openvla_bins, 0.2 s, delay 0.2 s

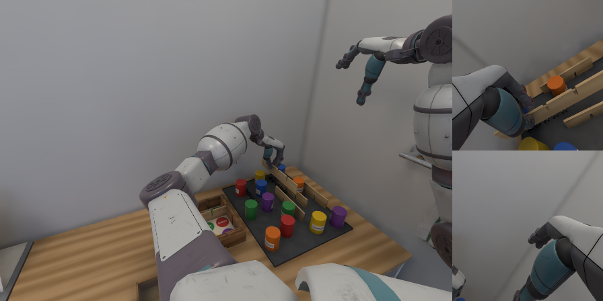R 374 -208 620, -4 45 89, -12 -89 44, 119, tips 21 -14 152, 30 130 154, 6 130 155. L 216 67 971, 7 86 50, -90 27 -34, 0, tips 21 -48 153, 34 -68 154, 9 -68 154. Base. Camera 663, -3 -88 -48

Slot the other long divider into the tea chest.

128 128 128 128 128 128 255 128 128 128 128 128 128 128 128 128 103 139 109 127 103 115 0 128 128 128 128 128 128 128 128 128 128 128 128
